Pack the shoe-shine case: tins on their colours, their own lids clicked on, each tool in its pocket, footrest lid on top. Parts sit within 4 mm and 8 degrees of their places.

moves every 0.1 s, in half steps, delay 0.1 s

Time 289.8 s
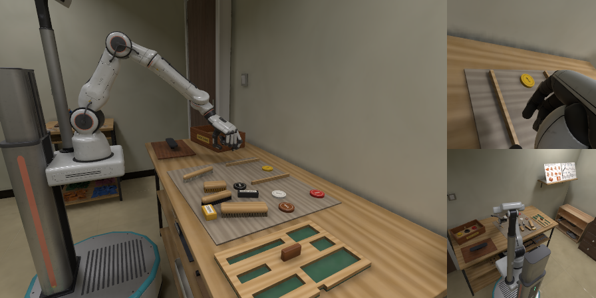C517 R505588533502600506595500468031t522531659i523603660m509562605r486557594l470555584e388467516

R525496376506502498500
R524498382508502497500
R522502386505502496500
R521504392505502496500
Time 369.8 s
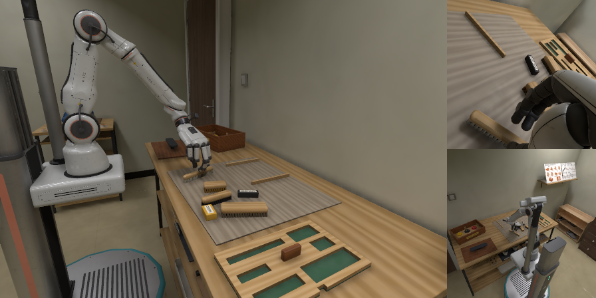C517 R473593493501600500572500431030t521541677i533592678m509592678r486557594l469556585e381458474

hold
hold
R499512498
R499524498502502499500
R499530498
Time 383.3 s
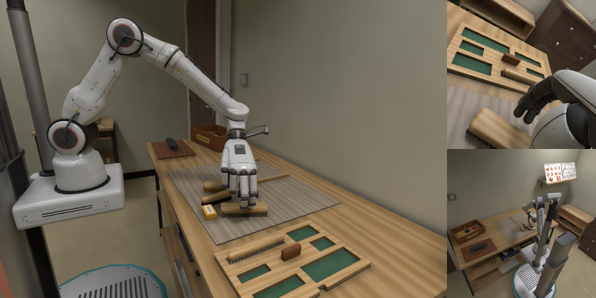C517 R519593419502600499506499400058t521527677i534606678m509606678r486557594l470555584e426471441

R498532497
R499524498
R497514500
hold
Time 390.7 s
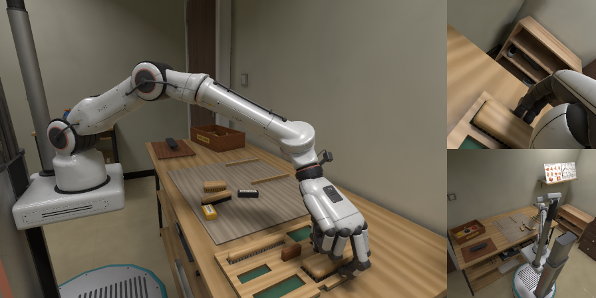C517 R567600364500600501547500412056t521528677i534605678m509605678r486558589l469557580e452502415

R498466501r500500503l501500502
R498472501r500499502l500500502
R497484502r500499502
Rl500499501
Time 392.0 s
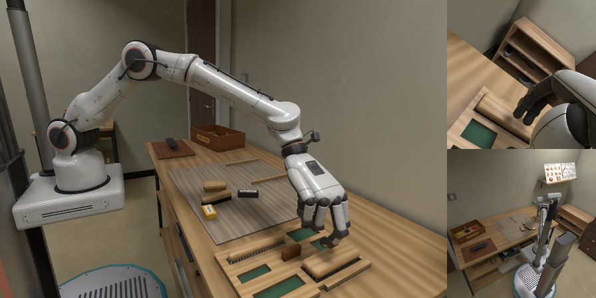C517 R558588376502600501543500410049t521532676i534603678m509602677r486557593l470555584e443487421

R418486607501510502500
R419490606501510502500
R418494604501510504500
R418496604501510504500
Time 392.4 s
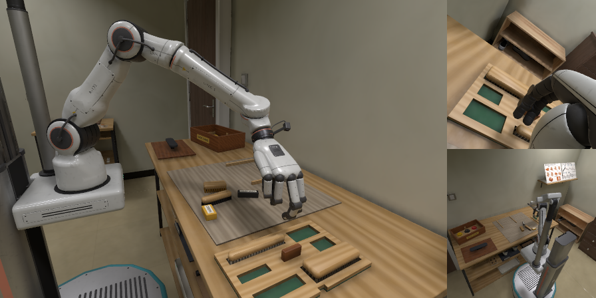C517 R541586398503600500537499407052t521530676i534603678m509603678r486557594l470555585e431474432

R418498604502510503500
R416500605502510503500
R418500604502510503500
R420504603502510503500
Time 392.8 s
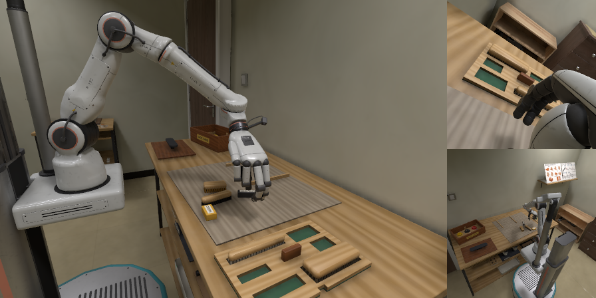C517 R523585421503600499529499404052t521530676i534603678m509603678r486557594l470555585e420467440

R420508603502508503500
R420510600502508503500
R422512599502510503500
R428518591501510504500
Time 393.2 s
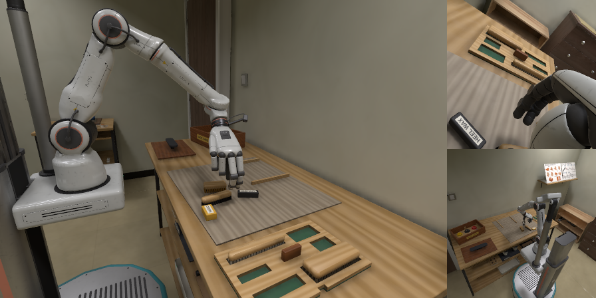C517 R506587443503600499523499403052t521530676i534603678m509603678r486557594l470555585e412464447

R442522573502506503500
R458524551502504503500
R475520526
R490514513
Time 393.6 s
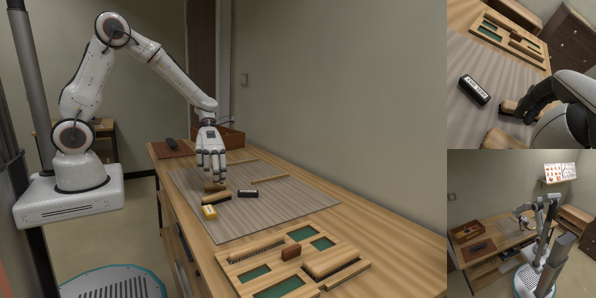C517 R494591460503600499517498402052t521530676i534603678m509603678r486557594l470555585e410465453

hold
hold
R499500498
hold
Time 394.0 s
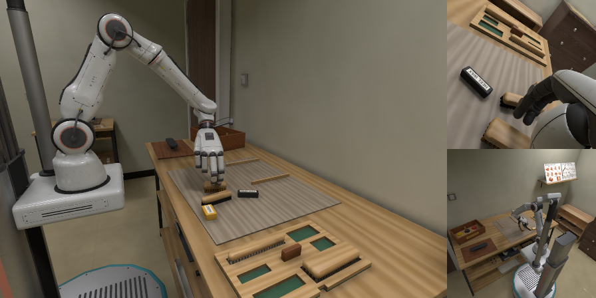C517 R492593462501600499517499401052t521530676i534603678m509603678r486557594l470555585e411465454

R499506498
R500520497503498500500
R500530497
R499528498
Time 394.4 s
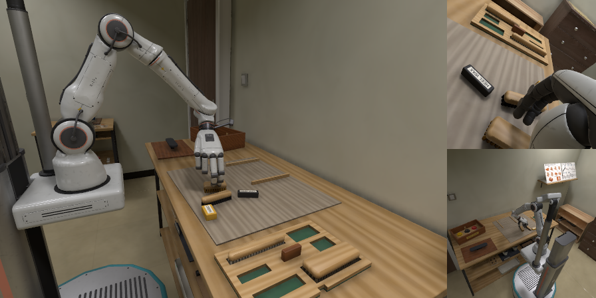C517 R493596462501600500518500402052t521530676i534603678m509603678r486557594l470555585e412466454

R499520498
hold
hold
hold
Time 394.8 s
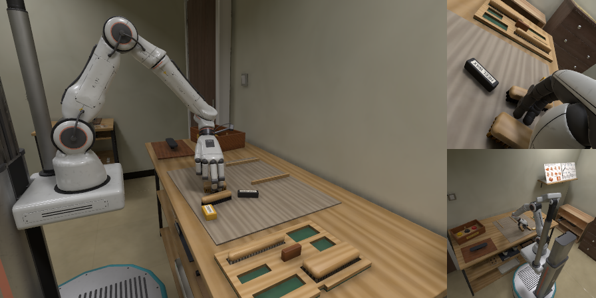C517 R493600461501600501518501402052t521530676i534603678m509603678r486557594l470555585e414467455

hold
hold
R500500497
hold
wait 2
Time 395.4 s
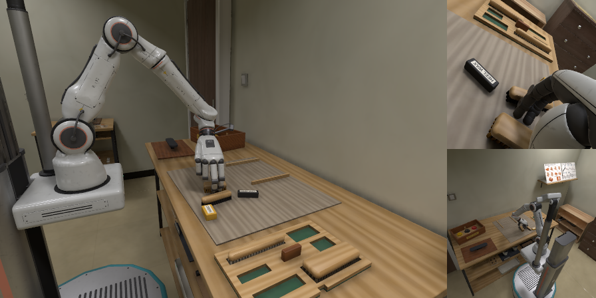C517 R493600461501600501518501402052t521530676i534603678m509603678r486557594l470555585e414467455

Rt500504500i500495500m500496500
hold
Rt500504500i500495500m500496500
Rt500503500i500495500m500496500
Rt500503500i500495500m500496500
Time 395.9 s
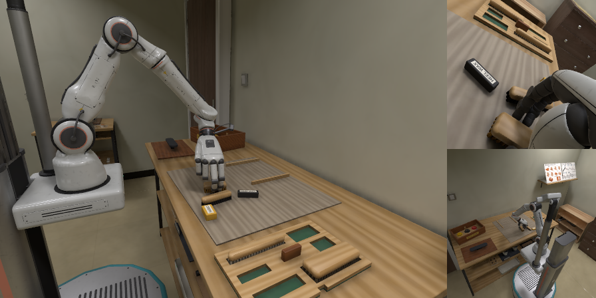C517 R493600461501600501518501402043t522534676i534597678m509599677r486557594l470555585e414467455

Rt500503500i500495500m500496500
Rt500498500i500501500m500496500
Rt500501500i500499500m500501500
Rt500508499i499496499m500498499r500500498l501500498
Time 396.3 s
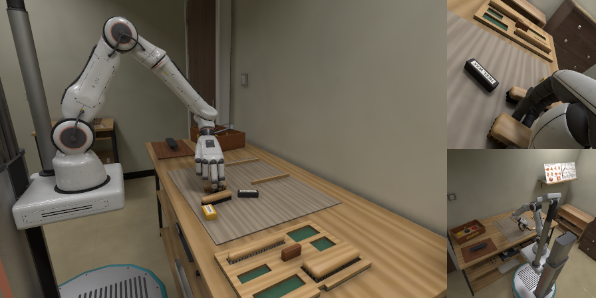C517 R493600461501600501518501402041t521533677i534595678m509595678r486557594l470555585e414467455

Rt501516497i499492498m500495498r500500496l501501496
Rt501519495i499490497m499492497r500500496
Rt502518496m499492497r500500496l501501496
Rt502518496i499489497m499491497r500500496l501501496
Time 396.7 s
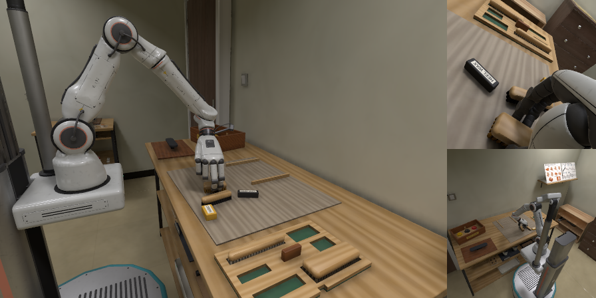C517 R493600461501600501518501402037t521536676i534594678m509595677r486557590l470556581e414467455

Rr500500496
Rr500501496l500501497
Ri498490498m500492498r500501496l500501497
hold
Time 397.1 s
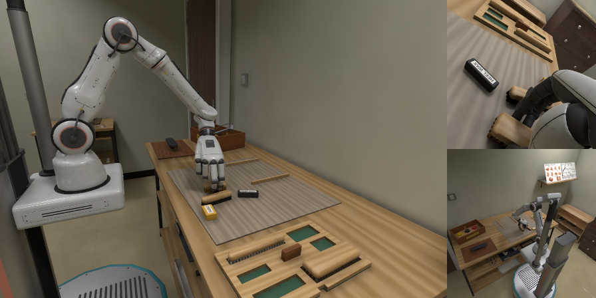C517 R493600461501600501518501402037t521536676i534594678m509595677r486558585l470558577e414467455

R499490498r499501496l500501497
R501474494
R509456486500498500500
R524444475500496500500r500502498l500501499
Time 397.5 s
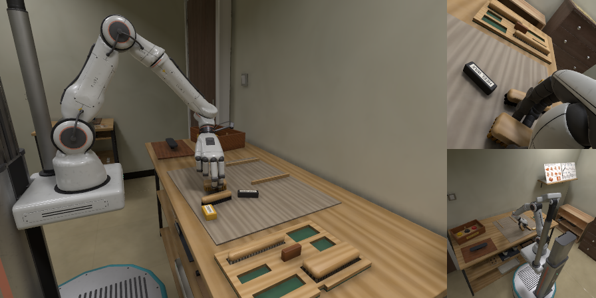C517 R493597460501600501518501402037t521536676i534594678m509595678r486558581l469559573e413466454

R542442456500496500500
R562448436500494500500
R576462421500492500500
R582476413500492500500
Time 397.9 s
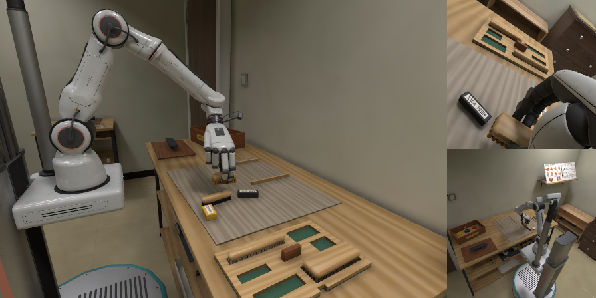C517 R504585449501600501523501403037t521536676i533594678m509595678r486560580l469560573e411464449

R586490408499490498500
R589498406499490498500
R586506408498492497500
R588510407498490497500
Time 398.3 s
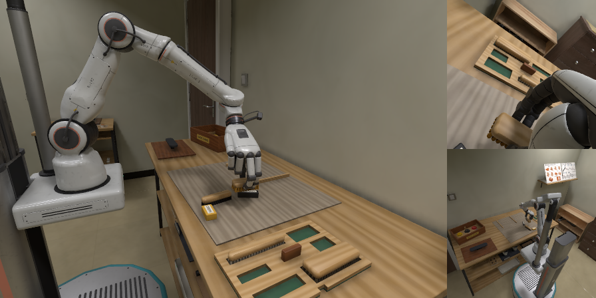C517 R524583429499600502530502404037t521536676i533594678m509595678r486560580l469560573e419467443

R587516410499490496500
R587520410499490496500
R586526411498492497500
R582530413498492497500
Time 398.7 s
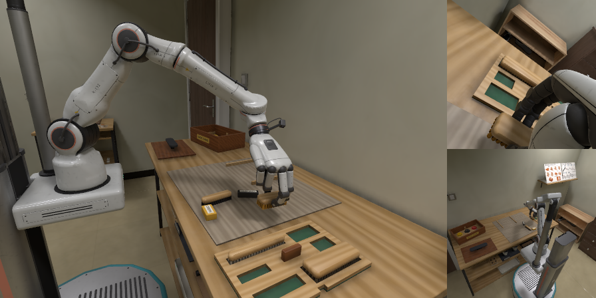C517 R543587409499600502537502407037t521536676i533594678m509595678r486560580l469560573e432475436

R572532423499492496500
R559530438499494496500
R542526459498496494500
R523524478
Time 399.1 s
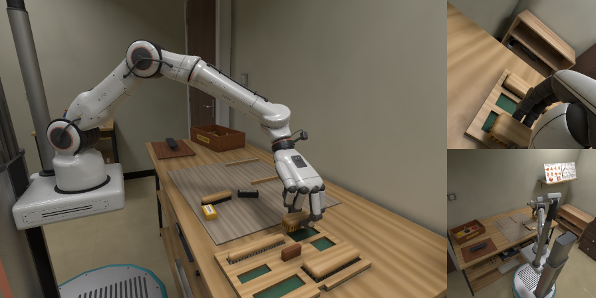C517 R558594393499600501541502409037t521536676i533594678m509595678r486560580l469560573e444487429

R510514493499498496500
R502506499
R498500501499500498500
hold
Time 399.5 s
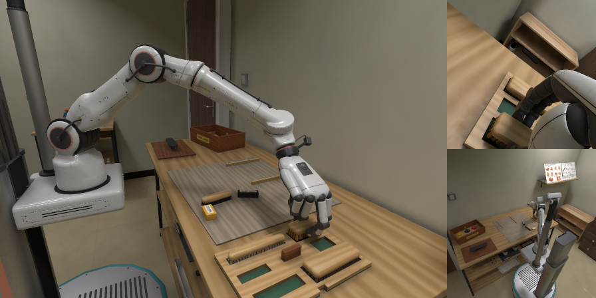C517 R560597391500600501542501409037t521536676i533594678m509595678r486560580l469560573e447491427

hold
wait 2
R497496502
hold
hold
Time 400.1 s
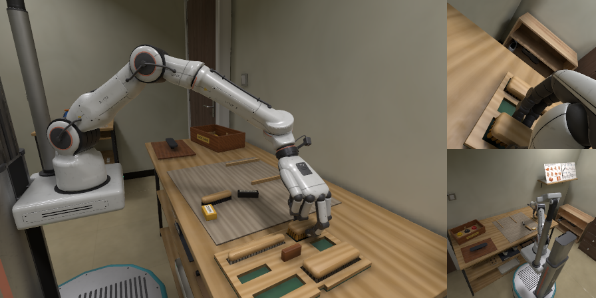C517 R560597391500600501542501409037t521536676i533594678m509595678r486560580l469560573e447491427

R498498501
hold
R498498501
R498502501
R498508501
R498516501499498498500
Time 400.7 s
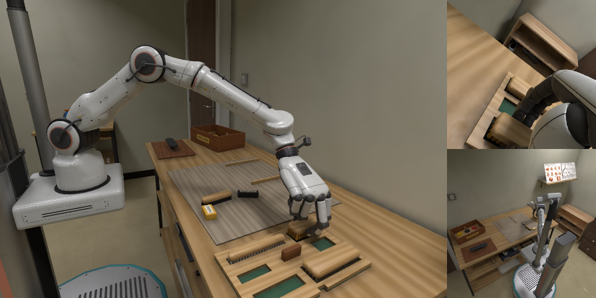C517 R560597392500600501542501409037t521536676i533594678m509595678r486560580l469560573e447491428

R498518501
R496512501
hold
hold
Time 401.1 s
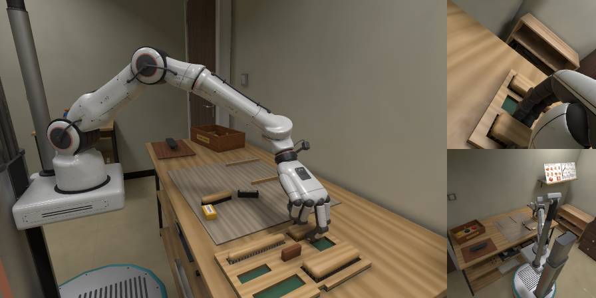C517 R560600392501600500543500410037t521536676i533594678m509594678r486560580l469560573e448492428

hold
Rt501509499i499495499m500496499
Rt501500500i500499500m500499500
Rt500499500i500501500m500501500
Rt500499500i500502500m500502500
Rt500499500i500502500m500503500
Rt500498500i500503500m500503500
Rt500495500i500509500m500505500r500500504l501497503
Rt500494500i500509500r500498505l500498504
Ri500508500r500496506l501497508
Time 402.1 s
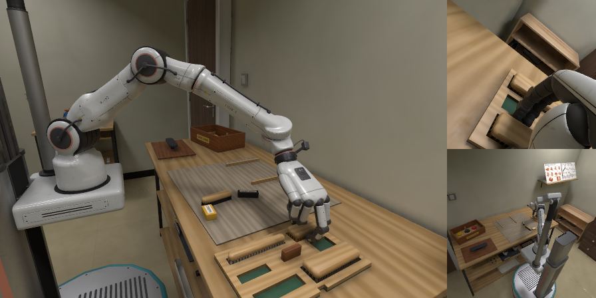C517 R560601392501600500543500410045t521532677i533598678m509599678r486560580l469559573e448492428

Rt500499500i500505500m500501500r500498508l500499505
R500492500t500503500i500499500
R500484500i500497500r500501505l500500502
R498472501r500500503l501500502
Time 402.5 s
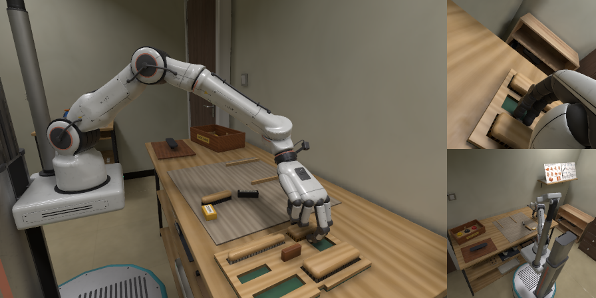C517 R560600392501600500543500410054t521529677i533605678m509602678r486557590l469556580e448492428

R497466500r500500503l501500502
R497472500l501500502
hold
R498496501l500499502
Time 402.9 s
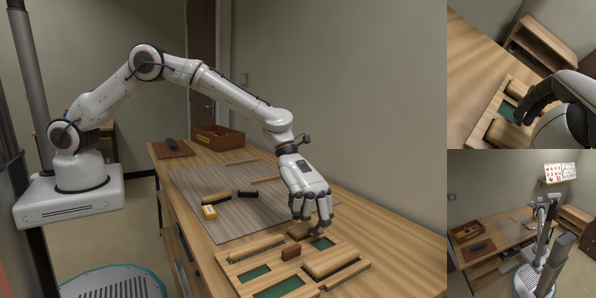C517 R560595392501600500543500410050t521531677i533602678m509602678r486557594l470556583e446489428

hold
hold
R495486506500502500500t500505500i500495500m500495500
R488476517500504500500
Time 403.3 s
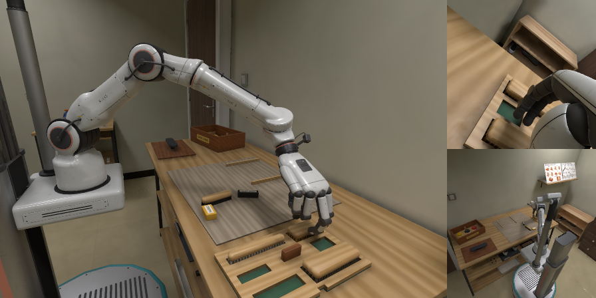C517 R560594392501600500543500410050t521531677i533602678m509602678r486557594l469555585e446489428

R473470540500510500500t500505500i500495500m500495500
R458472564500516500500t500504500i500495500m500495500
R450478580500518500500t500504500
R443488588501520502500i500498500m500499500r500500499
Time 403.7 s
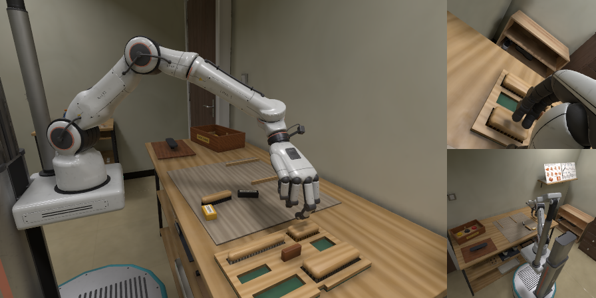C517 R554589402502600500535500406037t522537677i533595678m509595678r486557594l469555585e442485432

R441496592500522503500t500508498i500496499m500496499r500500497l501501497
R441500592500522503500t500501500i500499500m500499500r499500500l501500500
R443502590500522503500r500500501
R442506589501522502500r500500502
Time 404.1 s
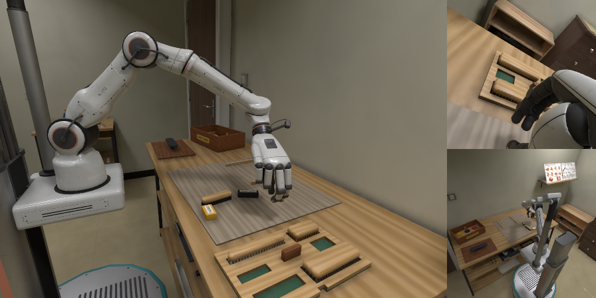C517 R542588422502600500519499402029t522542676i533592678m509592678r486557593l470556584e437480441

R442512589501522502500m500501500
R443516588502520503500
R452520576502518503500
R460522560502516503500
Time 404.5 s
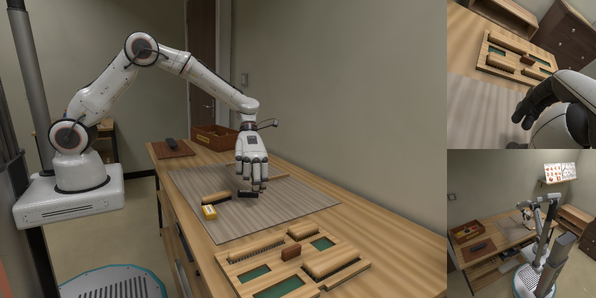C517 R530591441502600500503500400032t521540677i533593678m509593678r486557594l470555585e434479449

R473522540502510503500
R486518521501504502500
R493510508
hold
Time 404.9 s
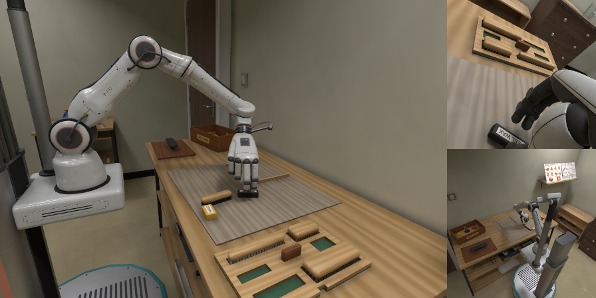C517 R525595448502600500497500400032t521540677i533593678m509593678r486557594l470555585e435480453

hold
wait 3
R498500497
hold
R499498498
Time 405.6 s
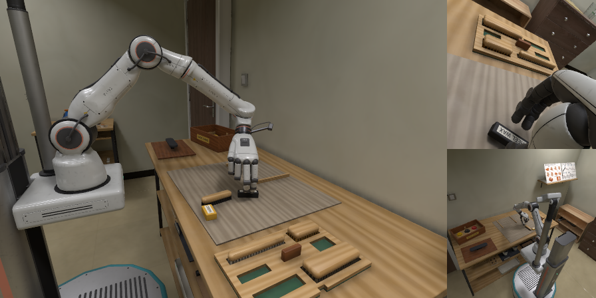C517 R525595448501600500497500400032t521540677i533593678m509593678r486557594l470555585e435480453

hold
R499498498
R499502498
R499512498
R499522498
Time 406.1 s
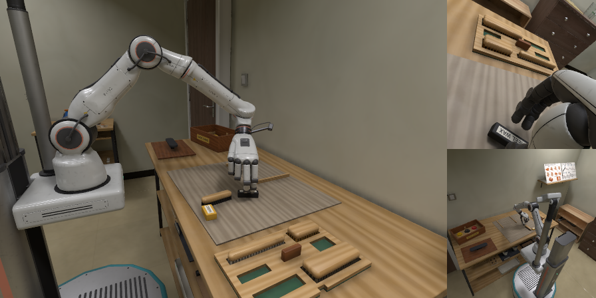C517 R525596448501600500497500400032t521540677i533593678m509593678r486557594l470555585e435480453

R499526498
R499524498
R497512500500502500500
hold
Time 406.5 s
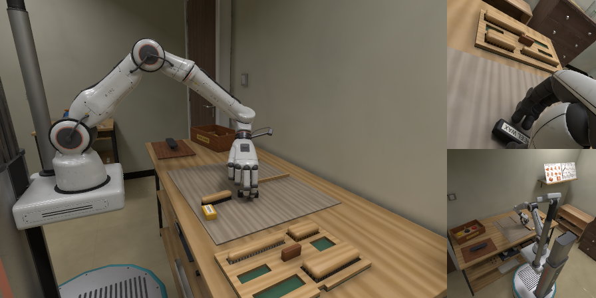C517 R525601448501600500497500400032t521540677i533593678m509593678r486557594l470555585e437483454

R500498500500500500500
hold
Rt500503500i500497500m500498500
Rt500505500i500495500m500495500
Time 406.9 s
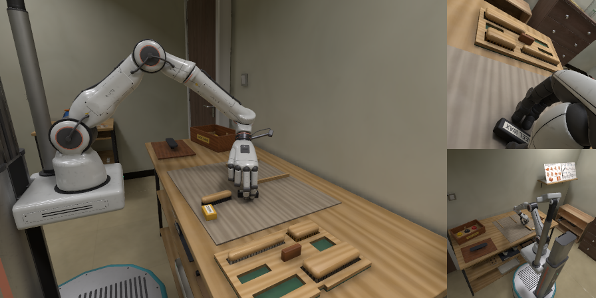C517 R525602448501600500496500400032t521540677i533593678m509593678r486557594l470555585e438483454

Rt500505500i500495500
Rt500504500i500495500m500495500
Rt500504500i500495500m500495500
Rt500501500i500494500m500495500
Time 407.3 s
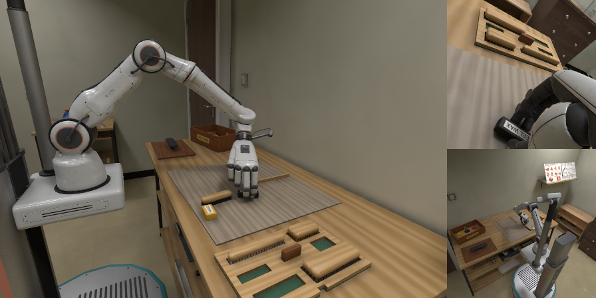C517 R525602448501600500496500400021t522545677i534587678m509588678r486557594l470555585e438483454

R497498500t500503499i500498499m500499499
Rt501511497i499496498m500497498r500501497l500501497
Rt502519494i499494497m499495497r500500496l501500496
Rt502519494i498492497m499493497r500500496l501501496
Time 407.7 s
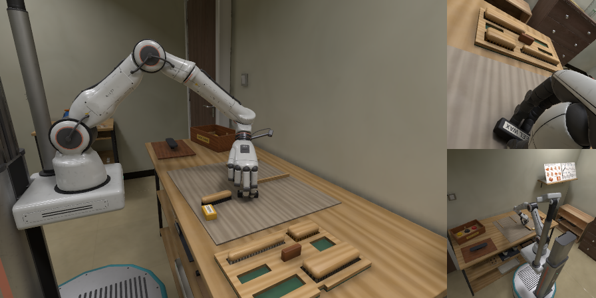C517 R525602448501600500496500400019t522546677i534585678m509586678r486557593l470556584e437483454

Ri498490497m499492496r500500496l501501496
Rt501517495m500491497r500500496l501501496
Rr500500496
Rm500492497r499501496l500501497
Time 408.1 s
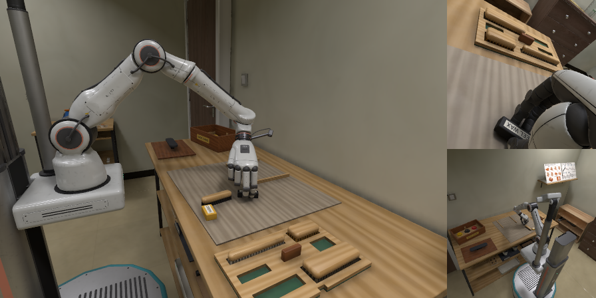C517 R525602448501600500496500400017t522548676i533585678m509586677r486557588l470557578e437483454

Rr499501496l500501497
R498496497
R499488488500498500500r500501497l500501497
R499478476500496500500
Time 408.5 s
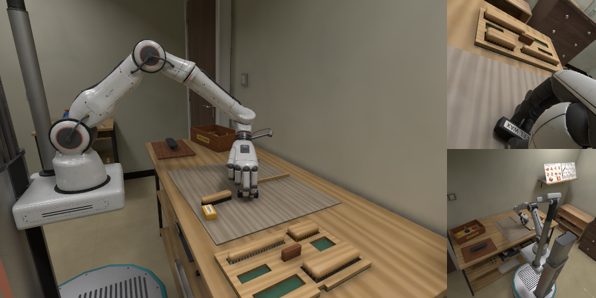C517 R525602448501600500496500400017t522547676i533585678m509586678r486558583l470558575e437483454

R496470448500492500500
R493464420500488500500r499502498l500501499
R492462399500484500500
R492466386500482500500
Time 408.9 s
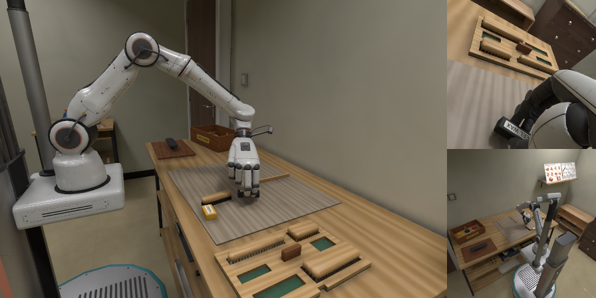C517 R525596437501600500502500400017t522547676i533585678m509586678r486559581l469559573e433477448

R491470382500482500500
R491474382499482498500
R491478382499484498500
R492482383497484500500
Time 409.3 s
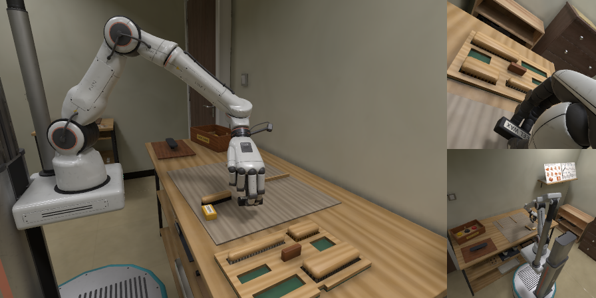C517 R523589412501600501517501401017t522547676i533585678m509586678r485560580l469560572e425470437

R493486380497482500500
R491490382499482498500
R491496382499482498500
R491504382496482498500
